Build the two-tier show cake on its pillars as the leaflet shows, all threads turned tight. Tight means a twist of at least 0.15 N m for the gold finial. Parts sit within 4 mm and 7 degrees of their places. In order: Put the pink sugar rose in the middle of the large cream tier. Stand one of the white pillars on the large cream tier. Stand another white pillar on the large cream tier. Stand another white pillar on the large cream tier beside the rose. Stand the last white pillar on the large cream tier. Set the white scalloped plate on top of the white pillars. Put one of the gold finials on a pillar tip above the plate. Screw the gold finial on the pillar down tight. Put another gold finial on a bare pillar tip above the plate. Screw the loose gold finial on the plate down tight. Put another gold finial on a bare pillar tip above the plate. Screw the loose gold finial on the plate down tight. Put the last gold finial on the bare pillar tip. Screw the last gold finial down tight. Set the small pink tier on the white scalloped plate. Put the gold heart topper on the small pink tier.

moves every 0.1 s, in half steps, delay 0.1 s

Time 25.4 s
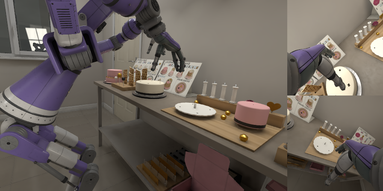C514 R525508406500600500593500537096t515488623i521606624m504606625r487607622e450449344 L522490515500600500407500463096t515512623i521394624m504394625r487393622e446475549

hold
R500496500 L500496500
R500486500e508506486 L498484499e509504496
R500472500e514502478 L498470499e516502493
R500460500e513492480 L500460500e515492491
R498450499e511486483 L500452500501500498500e515482488
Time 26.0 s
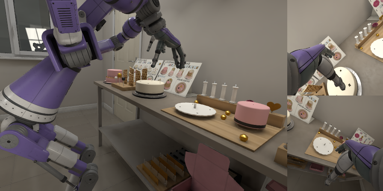C514 R525504406500600500593500537096t515488623i521606624m504606625r487607622e451449342 L521485515500600500407500463096t515512623i521394624m504394625r487393622e448476548

R498450499500500500500e508480486 L500450500e512476489
R500452500e506474490 L498452499e509470489
R500458500e506472494 L500456500e506470490
R500462500e504472493 L500460500e505472492
R500460500501500498500e504472493 L500462500e504472490
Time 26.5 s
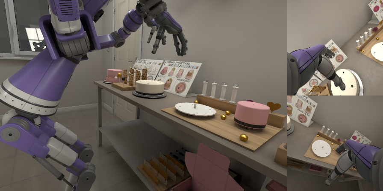C514 R525491406501600500593499537096t515488623i521606624m504606625r487607622e453444339 L521472515501600500407501463096t515512623i521394624m504394625r487393622e451469545

R500456500e503468495 L500456500e504468490
R500460500e505466496 L500460500e503468492
R500460500e505464496 L498458499e501466491
R500456500e505462496 L500456500e502464489
R500454500e505460496 L500456500e502464489
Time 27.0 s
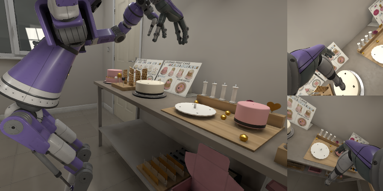C514 R525480406501600500593499537096t515488623i521606624m504606625r487607622e454435337 L521461515501600500407501463096t515512623i521394624m504394625r487393622e452460543

R500456500e505458496 L500456500e500466488
R500462500e507458497 L500462500e501470487
R502472501499500502500e507458497 L503474499e498476487
R502486501e508474498 L503488502e502490489
R502500501e508496498 L503502502499500502500e505506492
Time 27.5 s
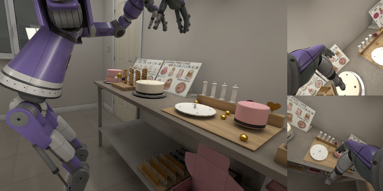C514 R525470406501600500593499537096t515488623i521606624m504606625r487607622e456424336 L521451515501600500407501463096t515512623i521394624m504394625r487393622e452452540

Le505510496
R500498500500500500500 L500498500
hold
hold
hold
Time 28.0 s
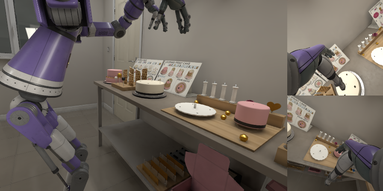C514 R525470406500600500593500537096t515488623i521606624m504606625r487607622e457423336 L521452515500600500407500463096t515512623i521394624m504394625r487393622e452453539

R503498495
R508496486501504498500
R515494476504508498500
R520492463507510497500e488518485
R527492453507512497500e486524482
R530494444508514495500e485530479
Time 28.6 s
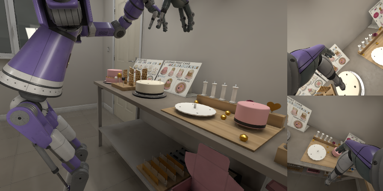C514 R528469401502600502594498533096t515488623i521606624m504606625r487607622e456426334 L522452516500600500407500463096t515512623i521394624m504394625r487393622e452453539

R533498436509516496500e486536477
R537502429511518497500e487542475
R537510424511520497500e490548478
R538518427511518497500e494552480
R538528432510516499500e501554484
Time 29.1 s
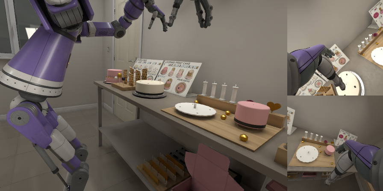C514 R538470382506599512598492516096t515488623i521606624m504606625r487607622e452440327 L522452515500600500407500463096t515512623i521394624m504394625r487393622e452453539

R537536436509514501500e512560489
R538542446507512504500e519558493
R542546455507510504500e524554499
R543550465504508505500e528548504
R541550479500506504500e535544508
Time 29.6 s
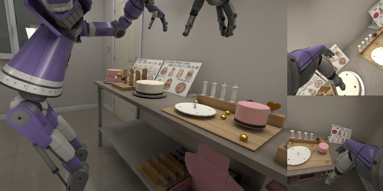C514 R548479368505598520600494505096t515488623i521606624m504606625r487607622e455452325 L521452515500600500407500463096t515512623i521394624m504394625r487393622e452453539

R541546488497502505500e540536511
R543542496495500504500
R542534500493500503500
R540526504491498504500e541518521
R537518504489498503500e538502521 Le499496502
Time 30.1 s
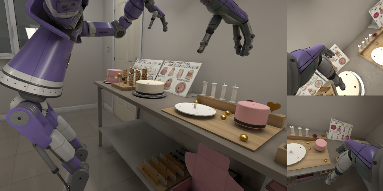C514 R559491365501598518600498503096t515488623i521606624m504606625r487607622e466461329 L521452515500600500407500463096t515512623i521394624m504394625r487393622e452453539

R535510505487498502500e535494519
R531504503486498500500e533488518
R529496502487498499500
R523496500488498500500
R517496499488498500500e514492511
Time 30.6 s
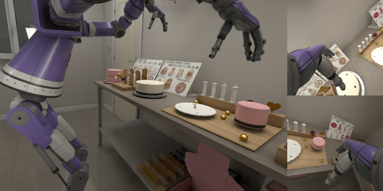C514 R568494366499600506600500505096t515488623i521606624m504606625r487607622e476460336 L521452516500600500407500463096t515512623i521394624m504394625r487393622e452453539

R513494498491500499500e509490508
R508496498494500499500e507490504 L500500500
R506498499
hold
hold
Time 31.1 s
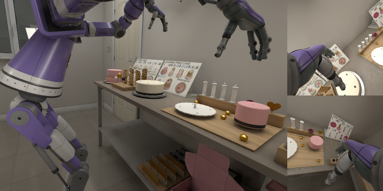C514 R571492365500600500600500506096t515488623i521606624m504606625r487607622e478458337 L522452515500600500407500463096t515512623i521394624m504394625r487393622e452453539

hold
L486524500487514502500e480518525
L469546504474528500500e448536557
L449558511464536497500e427556572
L432554514461538495500e418572567
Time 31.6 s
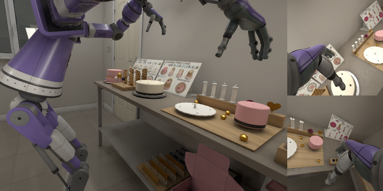C514 R571493365500600500600500506096t515488623i521606624m504606625r487607622e478458337 L516459516499599484402496479096t515512623i521394624m504394625r487393622e443460548

L411552518462540488500e396586565
L390548521464540482500e373594560
L368538519472538478500e355584549
L359530514479536477500e340564535
L368520500489532479500
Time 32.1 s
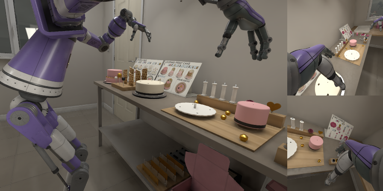C514 R571493365500600500600500506096t515488623i521606624m504606625r487607622e478458337 L490470519504591459401509510096t515512623i521394624m504394625r487393622e418478561

L380514489498528485500
L392512480501524487500
L414538475497522498500
L441572473488520511500
L457596471481518519500
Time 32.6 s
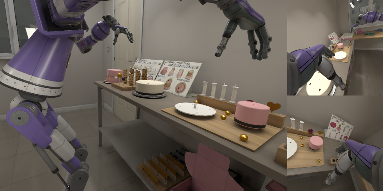C514 R571492365500600500600500506096t515488623i521606624m504606625r487607622e478458337 L461479514502588453407519532096t515512623i521394624m504394625r487393622e381486561

L456626465474516526500
L447646460467512534500
L430648454463508536500
L412644448462504538500
L397626443465498537500
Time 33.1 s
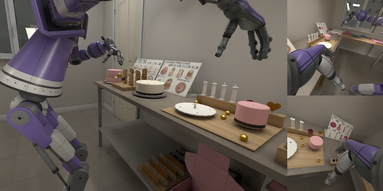C514 R571493365500600500600500506096t515488623i521606624m504606625r487607622e478458337 L446511504476569432408506538096t515512623i521394624m504394625r487393622e370505548

L394624451468490537500
L429644496480468537500
L471668543496450537500
L479690565506446539500
L462696561513450539500
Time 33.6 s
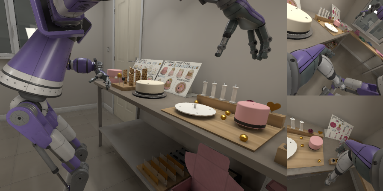C514 R571492365500600500600500506096t515488623i521606624m504606625r487607622e478458337 L428550502479546414403480512096t515512623i521394624m504394625r487393622e347513525

L437696545517456541500
L411688525516464543500
L394672505513472543500
L377660485513476543500
L371636469514484542500
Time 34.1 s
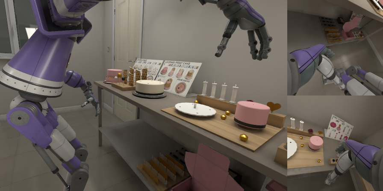C514 R571493365500600500600500506096t515488623i521606624m504606625r487607622e478458337 L407599508491550414420445477096t515512623i521394624m504394625r487393622e344517513

L360622453511490542500
L361602444508496540500
L359586436505498538500
L368566432505502534500
L373552428503504533500
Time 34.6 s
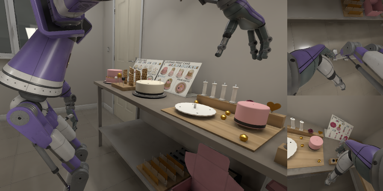C514 R571493365500600500600500506096t515488623i521606624m504606625r487607622e478458337 L369627494478549416446422468096t515512623i521394624m504394625r487393622e343520503

L377538426500506531500
L383528427499508528500
L392518431499510525500
L409510439499510521500
L447504465500506512500
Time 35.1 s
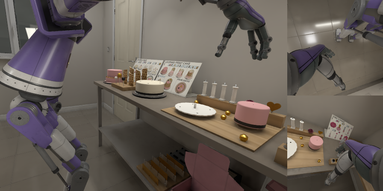C514 R571493365500600500600500506096t515488623i521606624m504606625r487607622e478458337 L337635475461541418466411471096t515512623i521394624m504394625r487393622e343522494

L482500487500502504500
hold
hold
hold
hold
B504501503
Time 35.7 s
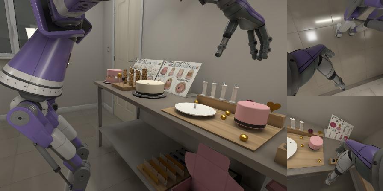C514 R571493365500600500600500506096t515488623i521606624m504606625r487607622e478458337 L333635472459540418469409472096t515512623i521394624m504394625r487393622e343522493

B514504509
B528508518
B541511526
B551514532
B557516536
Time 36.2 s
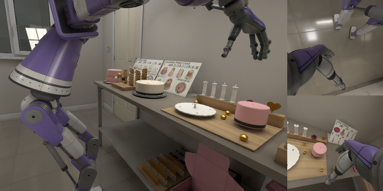C514 R586492384500600500599500512096t515488623i521606624m504606625r487607622e491458348 L342635476464540416470409470096t515512623i521394624m504394625r487393622e349522496

B560517539
B559517538
B554516535
B545513529
B533510522
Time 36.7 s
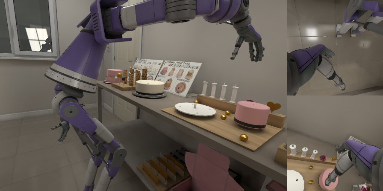C514 R618493434500600499596501526096t515488623i521606624m504606625r487607622e532458387 L363635490476540411475409466096t515512623i521394624m504394625r487393622e368522512

B520506513
hold
hold
hold
hold
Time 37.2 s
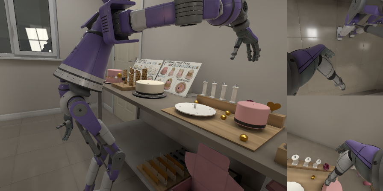C514 R621492441500600500596500528096t515488623i521606624m504606625r487607622e537458393 L365635492478540411476409465096t515512623i521394624m504394625r487393622e371522514

hold
hold
hold
hold
hold
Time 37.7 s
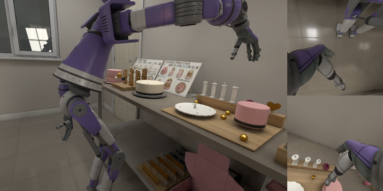C514 R621492441500600500596500528096t515488623i521606624m504606625r487607622e537458393 L365635492478540411476409465096t515512623i521394624m504394625r487393622e371522514

Ri501500500r500487501
Ri502500500m501500500r500460494
Ri502500500m502500500r502439468
Rm502500500r503450451
Rr503477453
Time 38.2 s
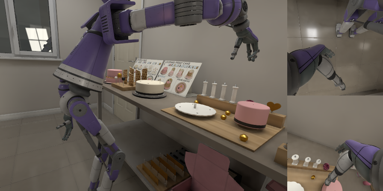C514 R621493441500600500596500528096t515488623i523605624m505606625r488552603e537458393 L365635492478540411476409465096t515512623i521394624m504394625r487393622e371522514

hold
Rr500500491
Rt500501500i501497501m500499500r500500498
R508510498500504500500t500506501i500490501m500493500
R519522495500510500500t500511501i500485501m500488500
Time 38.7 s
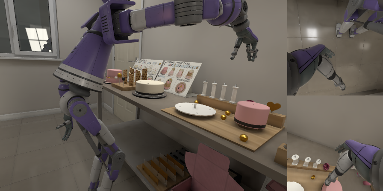C514 R621493441500600500596500528096t515489623i524604625m506606625r490540567e537458393 L365635492478540411476409465096t515512623i521394624m504394625r487393622e371522514

R539544491500522500500t500515501i500488500m500488500
R555564487500532500500t500513500i500491500m500488500
R564578483500536500500t500505500i500496500m500495500
R568586481501538498500t500504500i500497500m500495500
R551590487499528497500t500506500m500498500r500500499
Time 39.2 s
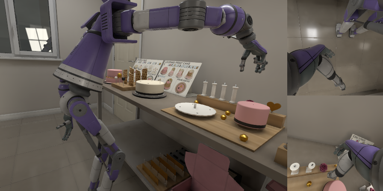C514 R634508438499600500600501504068t515505624i523587626m506590625r490540566e542460400 L365635492478540411476409466096t515512623i521394624m504394625r487393622e371522514

R525590494498514499500t500501500i501500500m500499500
R508588498498506499500t500499500m500499500
R503584499t500499500m500498500e505522515
R501572498
R500550500i499500500r500500501
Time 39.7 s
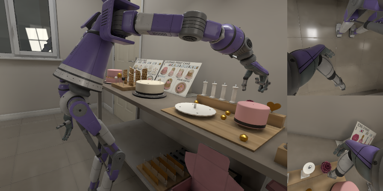C514 R639531436500600500600500493064t515507624i524587626m506587625r490540566e547467409 L365635492478540411476409465096t515512623i521394624m504394625r487393622e371522514

R500530500
hold
hold
hold
R499516502
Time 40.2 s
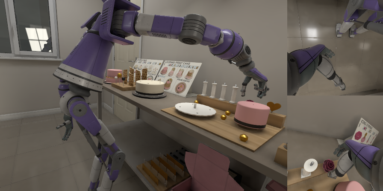C514 R640536436500600500600500493064t515507624i523587626m506586625r490540566e547470411 L365635492478540411476409465096t515512623i521394624m504394625r487393622e371522514

R497532501
R497540501
R500536500
R500530500
R500522500
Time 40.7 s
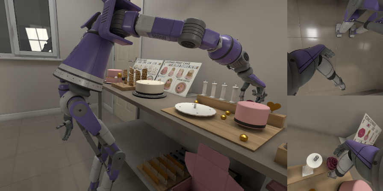C514 R639545437500600500600500493064t515507624i523587626m506586625r490540566e548474413 L365635492478540411476409465096t515512623i521394624m504394625r487393622e371522514

R500512500
hold
R500500500
hold
Rt500503500i500498500m500497500
Rt500505500i500496500m500495500
Rt500505500i500496500m500495500
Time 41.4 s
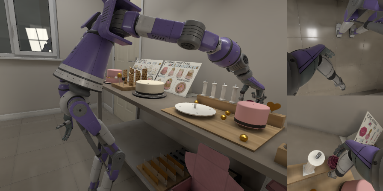C514 R639547437500600500600500493059t515510624i523585626m506584625r490540566e548475414 L365635492478540411476409465096t515512623i521394624m504394625r487393622e371522514

Rt500505500i500496500m500495500
Rt500504500i500495500m500495500
Rt500504500i500495500m500495500
Rt500504500i500495500m500495500
Rt500499500i500495500m501500500
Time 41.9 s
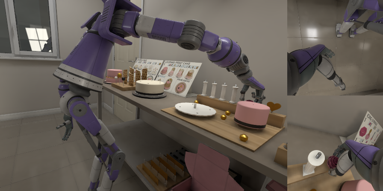C514 R639547437500600500600500493048t515515624i523578626m506577626r490540566e548475414 L365635492478540411476409465096t515512623i521394624m504394625r487393622e371522514

Ri500495500
Rt500501500i500499500m500498500
Rt500507499i500498499m500496499r500500499
Rt500511499i500496499m500494499r500500497
R500498500t500512498i500494499m500494498
